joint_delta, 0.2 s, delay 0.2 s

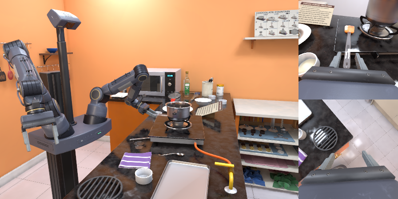R joints 33 -1 5 109 -20 38 0, 408 -445 1071, 40 -15 -91, -34 -94 0, 88. L joints 12 55 -72 134 -46 -94 29, 341 480 922, 85 24 -47, 27 -96 0, 45. Torso joints 546. Base. Camera 1171 -870 1430, -53 81 -24, 84 54 -1

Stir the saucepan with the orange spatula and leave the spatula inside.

R500499500500500501500500 L525442547501477548455500 B500500500
